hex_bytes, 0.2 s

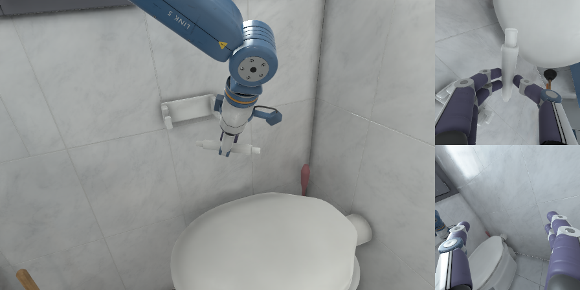R 195 135 -63, 63 6 77, 70 38 -61, 126, tips 0 -75 146, 12 74 147, -12 74 147. L -1 264 497, -20 87 46, -30 39 -87, 16, tips 0 17 145, 12 -16 146, -12 -15 146. Camera 526, -4 47 88, 100 9 0

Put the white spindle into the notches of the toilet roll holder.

8008008008008008000008008008008008008008008008006C76E874F7C8755653FE4800800800800800800800800800
